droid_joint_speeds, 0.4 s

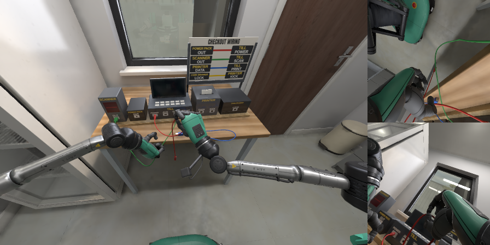R joints 56 52 -85 121 -73 -50 121, 514 -20 971, 84 45 -31, 26 17 95, 0, tips 17 38 107, 19 51 109, 7 45 64, -10 43 56, -22 42 51. L joints 57 52 -67 114 -112 53 41, 506 59 840, 76 -52 -39, 56 22 80, 18, tips 17 -24 107, 17 -70 108, 6 -43 74, -10 -40 66, -21 -39 59. Torso joints 227. Base. Head -6 34. Camera 151 -9 1282, 73 -8 -68, -10 -100 1

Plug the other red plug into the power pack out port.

[-0.04, -0.11, 0.05, 0.01, -0.07, -0.18, -0.10, 1.00, 0.000, 0.000, 0.000, 0.000, 0.000, 0.000, 0.000, 0.000, 0.000, 0.000, 0.000, 0.000, 0.000, 0.000, 0.000, -0.19, -0.01, 0.09, 0.00, 0.12, -0.20, 0.47, 0.82, 0.000, 0.000, 0.000, 0.000, 0.000, 0.000, 0.000, 0.000, 0.000, 0.000, 0.000, 0.000, 0.000, 0.000, 0.000, 0.000, 0.000, 0.000, 0.000, 0.00, 0.00]
